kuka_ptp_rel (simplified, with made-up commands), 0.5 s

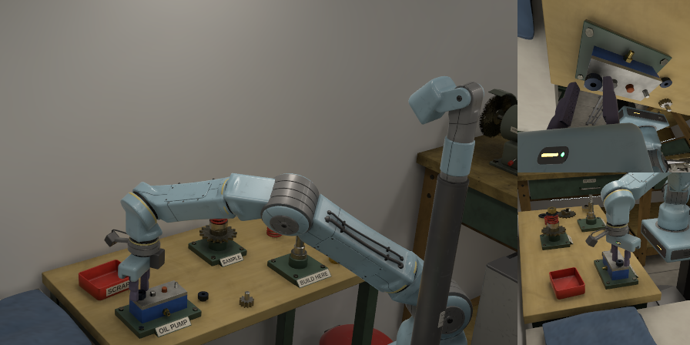R joints -64 51 -37 68 6 83 151, 499 453 85, 0 1 -100, 53 -85 -1, 37. Torso joints 449. Base. Camera -824 1228 1029, 71 -58 -40, -61 -79 6

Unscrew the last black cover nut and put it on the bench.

PTP_REL {A1 -1.31, A2 0.30, A3 -2.08, A4 0.74, A5 1.64, A6 0.05, A7 7.45}
GRIP(0.2)
